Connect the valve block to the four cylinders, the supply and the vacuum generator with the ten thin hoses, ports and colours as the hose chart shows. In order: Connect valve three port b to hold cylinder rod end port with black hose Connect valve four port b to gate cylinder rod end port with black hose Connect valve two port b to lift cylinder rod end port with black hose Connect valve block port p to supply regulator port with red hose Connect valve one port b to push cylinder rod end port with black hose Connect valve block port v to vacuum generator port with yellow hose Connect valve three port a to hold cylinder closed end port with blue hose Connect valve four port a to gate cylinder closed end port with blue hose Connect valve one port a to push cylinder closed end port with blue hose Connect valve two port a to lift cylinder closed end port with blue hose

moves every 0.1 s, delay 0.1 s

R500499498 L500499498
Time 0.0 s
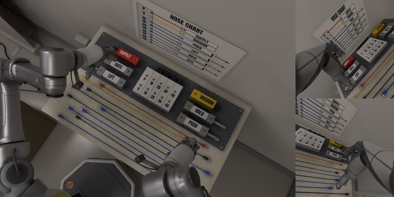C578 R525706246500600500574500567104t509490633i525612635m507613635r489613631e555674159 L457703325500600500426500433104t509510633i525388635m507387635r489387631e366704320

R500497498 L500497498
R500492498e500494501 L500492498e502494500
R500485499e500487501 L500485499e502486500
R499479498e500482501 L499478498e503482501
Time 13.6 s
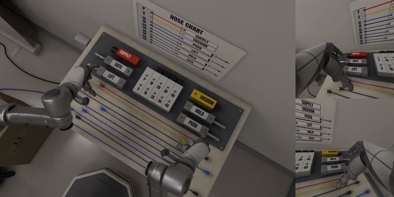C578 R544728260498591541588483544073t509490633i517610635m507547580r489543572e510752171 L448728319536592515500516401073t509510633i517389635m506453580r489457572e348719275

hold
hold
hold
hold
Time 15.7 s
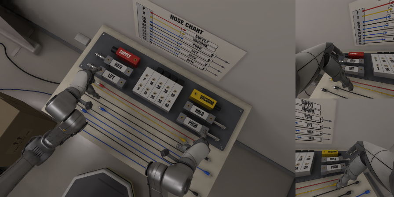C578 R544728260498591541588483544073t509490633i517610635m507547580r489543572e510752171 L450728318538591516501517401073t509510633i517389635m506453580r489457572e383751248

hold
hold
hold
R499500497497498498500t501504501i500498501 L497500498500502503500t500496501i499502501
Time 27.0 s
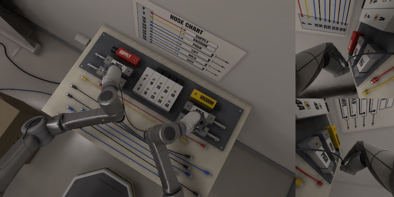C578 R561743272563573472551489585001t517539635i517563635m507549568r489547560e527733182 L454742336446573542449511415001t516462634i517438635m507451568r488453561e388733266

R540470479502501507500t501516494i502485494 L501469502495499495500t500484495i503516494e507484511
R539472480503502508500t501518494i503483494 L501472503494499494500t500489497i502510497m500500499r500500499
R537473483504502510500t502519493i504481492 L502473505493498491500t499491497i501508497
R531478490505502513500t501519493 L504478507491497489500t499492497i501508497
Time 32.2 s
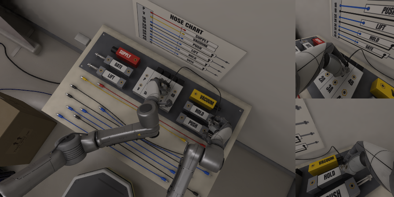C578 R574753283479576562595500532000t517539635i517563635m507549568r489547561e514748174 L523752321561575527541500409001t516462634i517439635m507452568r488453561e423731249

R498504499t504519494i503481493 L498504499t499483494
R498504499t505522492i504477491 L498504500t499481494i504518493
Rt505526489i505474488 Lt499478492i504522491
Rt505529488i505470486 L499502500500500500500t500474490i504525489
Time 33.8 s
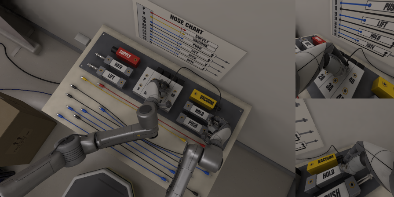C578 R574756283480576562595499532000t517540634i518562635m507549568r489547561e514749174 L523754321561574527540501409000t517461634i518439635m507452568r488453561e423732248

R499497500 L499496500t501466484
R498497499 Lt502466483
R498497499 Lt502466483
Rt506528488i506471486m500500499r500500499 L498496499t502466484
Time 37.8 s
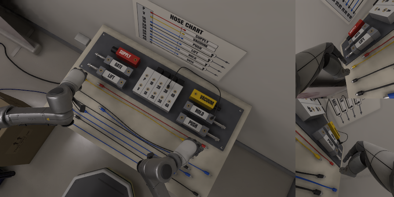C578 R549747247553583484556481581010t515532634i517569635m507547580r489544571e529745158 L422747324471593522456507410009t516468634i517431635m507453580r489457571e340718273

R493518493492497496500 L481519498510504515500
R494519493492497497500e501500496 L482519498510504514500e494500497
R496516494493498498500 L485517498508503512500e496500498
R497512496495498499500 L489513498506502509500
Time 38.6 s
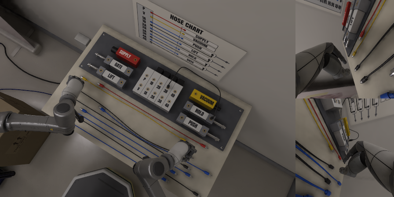C578 R546757244558577475551489585010t515532634i517569635m507547580r489544571e529746155 L411757324451577540448511415009t516468634i517431635m507453580r489457571e336719271

R500499499
hold
L501499499
R501499499
L501499498
hold
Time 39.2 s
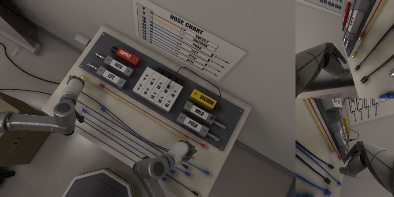C578 R546757244558577475551489586010t515532634i517569635m507547580r489544571e529746156 L412757324451577540448511415009t516468634i517431635m507453580r489457571e336719271

hold
hold
R500500498499496500500t501503500i500497500 L499500500500500501500t500498500i500503500
R500501496497492499500t500505499i500496499m500500499 L497501501499500503500i500504499
R500505494496490498500t500501500i500499500m500500499 L496504502499500505500t500493499i501508498m500500498r500500498
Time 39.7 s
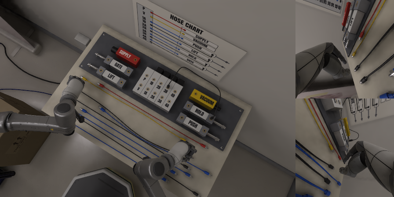C578 R546757244560577476547490588008t516533634i517567635m507547580r489544571e530746153 L412757325450577539448510415008t516467634i517433636m507453580r489457571e336719271

R500509494495488496500t500501500i500499500 L496508502501500507500t500499500i500500501m500500501r500500501
R500515496494490493500t500505499i500495499m500500499r500500499 L498514501503499509500t500499500i500501500m500500501r500500501
R500520497495493491500t500501500i500499500m500500501r501500500 L499519500504499510500t500502501i500497501r500500501
R500521499496496492500t500499500i500501500m500500501 L500520500504500509500
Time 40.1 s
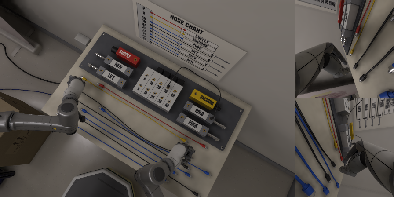C578 R547762242569569480533495594002t516537634i517563635m507547579r489544571e533745148 L410762326441570540448505415004t516464634i517436635m507453580r489457572e340722271

R500519500497499493500r500500501 L500517499503500507500
R500514500 L500514498502500503500
R500510499e500499500 L500510498e504502500
L500505498
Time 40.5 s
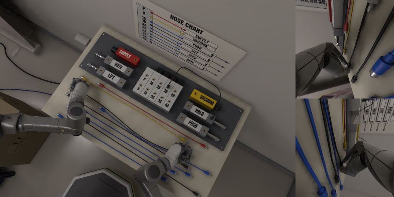C578 R547769242575563479530496595005t516535634i517565635m507547580r489544571e532746148 L410769326435563543448504415005t516465634i517434636m507453580r489457571e343724271

R500503499
Rt500499501
hold
hold
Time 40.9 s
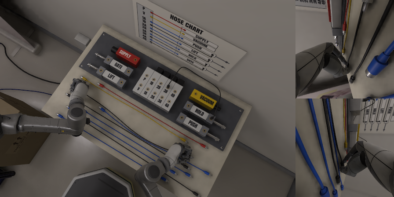C578 R547769242575562479530496595005t516535634i517565635m507547580r489544571e532746148 L410769326435563543448505415005t516465634i517434636m507453580r489457571e343724271

R500502499t500502500i500499500 L500502499t501496500i500503500
R500501499t501505500i500497501 L500501499t501495500i500505500
Lt501494500i500506500
Rt501506500i500496500 Lt501493500i500506500
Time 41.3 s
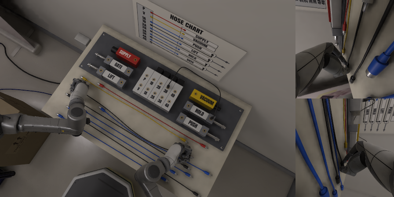C578 R547769242575563479530496595004t516536635i517565635m507547580r489544571e532746148 L410769326435563543448504415003t516464635i517437636m507453580r489457571e343724271

Rt501507500i501493500 L500501500t501494498i501505498
Rt501506498i501495498 L500501500t501487496i502511496m500500497r500500497
R501500499t501512496i502489496m500500498r500500498 L500499500t502481493i503516493
R501498499t502519493i503484493m500500496r500500497 L500496499t502479492i503516493m500500496r500500497
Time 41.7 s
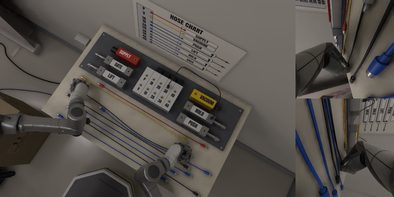C578 R547769242575563479530496595002t516537636i517562637m507547580r489544571e532746148 L410769326435563543448504415002t516464635i517439636m507453580r489456571e343724271

R500493499t502520493i503483493r500500497 L501492498t502479493i503517493m500500497r500500497
R498487500t501517494i502486494m500500497r500500497 L502487498t501486496i502513496m500500497r500500497
R496482500t501511497i501491497m500500497r500500497 L503482497t500491498i501509498m500500497r500500497
R495480501t501509497i502492497m500500497r500500497 L503480496t501491497m500500497r500499497
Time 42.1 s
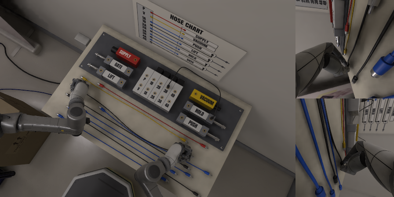C578 R546766243575563479530496595000t517539635i517561636m507547576r489544567e532745149 L410765326436563543448505415000t516462635i517439636m507453575r489456566e343722272

R497487501t501508497m500500497r500501497 L502487497t501491497i502510497m500500497r500499497
R499495500t500508497i501491497m500500497r500501497 Lt501490497m500500497r500499497
Rt501509497m500500497r500501497
Lt501490497m500499497r500499499
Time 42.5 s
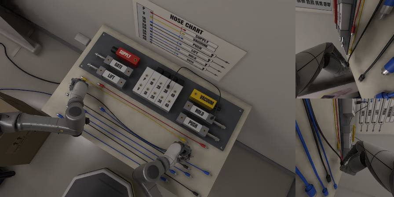C578 R545761243575563479530496595001t516538634i517562635m507548572r489545563e532745151 L411761325436563543448505415000t516462635i518439636m507452571r489455562e343722272

Rt501509498m500501497r500501498
hold
hold
R499500499
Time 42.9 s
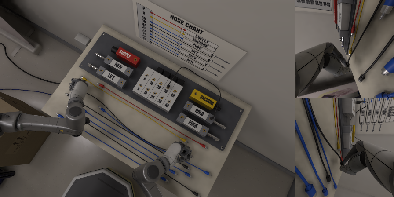C578 R545761243575563479530496595001t516538635i517562636m507549569r489546561e532745151 L411761325436563543448505415001t516462635i518439636m507451569r489454561e343722272

hold
hold
L500498499
hold
R500495502501501500500 L505495499
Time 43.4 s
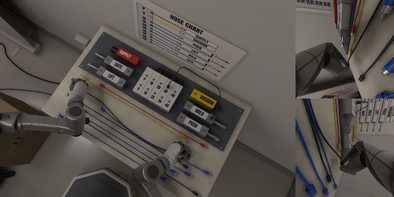C578 R545761243575563479530496595001t516538635i517562636m507549569r489546561e532745151 L411761325436563543448505415001t516462635i518439636m507451568r489454561e343722272

R500488507501503499500 L515489498501500500500
R502483514502505499500 L527484498502500499500
R504481521502507499500 L536481499502500499500e535498510
R506485525502508499500 L542484501502500499500e542498510
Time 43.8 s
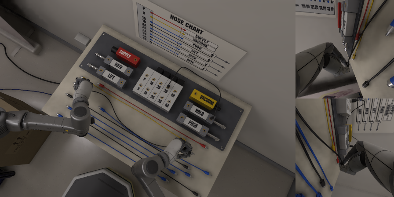C578 R546755249574563475537493593001t516538635i517562636m507549569r489546561e531743160 L422755325436563544448507415001t516462635i518439636m507451568r489454561e353722275

R507491529503508499500t501510497 L545491504503500498500e546500506
R508496531503508499500t501510497r500501500 L546496507503500498500e546501503
R510497533503507499500t501512496i502489496 L545497510503500498500t501490497i501511496r500499499e546499502
R511500532502505499500t501513496i502487496m500500499 L539500513t501488496i501512495e540497501
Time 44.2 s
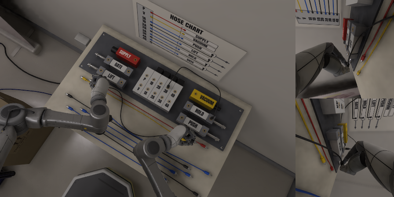C578 R549753261571563468547490587001t516538635i517562636m507549569r489546561e527740171 L440753328437563546449511415001t516462635i518439636m507451568r489454561e368722277

R513503529502503499500t501515495i502485495r500500499 L529503518t501486496i502514495e531495500
R511507520t501516494i503484494 L517508516t502484495i503515494e520498499
R505511509t501518494i503482493 L507511509t502482494i503516493m500500499e510502498
R501510502t501518494 L501509503t502481494i503518493e503503498
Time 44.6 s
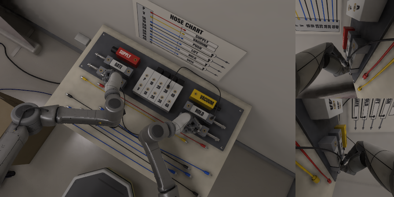C578 R554756272570562466552488585000t517539634i517561636m507549568r489546560e524736183 L451756335437562546449511415000t516462635i518439636m507451568r489453561e382720277

R500505500t501515495i503485494 L499504499t502484495i502516494
Rt501510497i502491497 Lt501489497i501510497
Rt501512496i502489496 Lt501491498i502509497
Rt501514496i502487495 Lt501491498m500500501
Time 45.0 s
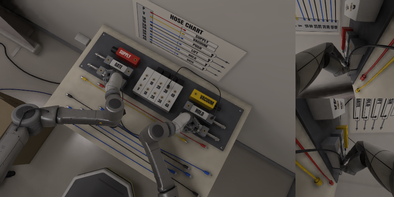C578 R555758273571562467551487585001t516538634i518562636m507549568r489546560e523736183 L451757335438563547448512415001t516462635i517439636m507451568r489453561e383721276

R500500499t501516495i502485494
Rt501516494i502485494 Lt501490497i501510497
R500501499t501513496i502488496 L500501500t501491497i501509497
R500502499t501510497i502491497 L500502500t501491497r500500501
